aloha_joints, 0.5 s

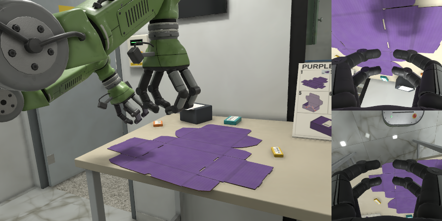R joints -3 -60 96 82 107 163 20, 350 -183 223, 0 0 -100, 0 100 0, 20, tips 18 -18 131, 18 18 130, -18 18 130, -18 -18 130. L joints -1 -9 31 90 48 -106 -59, 551 128 116, 40 -25 -88, 15 97 -21, 20, tips 18 18 131, 18 -18 131, -18 -18 131, -18 18 131. Torso joints 777. Base. Camera -61 -537 352, 73 64 -22, 65 -76 -6
[-0.019, -0.152, 0.549, 1.564, 0.831, -1.851, -1.025, 0.16, 0.018, 0.018, 0.131, 0.018, -0.018, 0.131, -0.018, -0.018, 0.131, -0.018, 0.018, 0.131, -0.053, -1.049, 1.678, 1.426, 1.868, 2.839, 0.350, 0.16, 0.018, -0.018, 0.131, 0.018, 0.018, 0.130, -0.018, 0.018, 0.130, -0.018, -0.018, 0.130, 0.777, 0.000, 0.000, 0.000]

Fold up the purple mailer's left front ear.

[-0.030, -0.095, 0.548, 1.575, 0.764, -2.058, -0.852, 0.16, 0.018, 0.018, 0.131, 0.018, -0.017, 0.131, -0.018, -0.017, 0.131, -0.018, 0.017, 0.131, -0.053, -1.045, 1.675, 1.430, 1.855, 2.853, 0.336, 0.16, 0.018, -0.018, 0.131, 0.018, 0.019, 0.130, -0.018, 0.019, 0.130, -0.018, -0.018, 0.131, 0.776, 0.000, 0.000, 0.000]
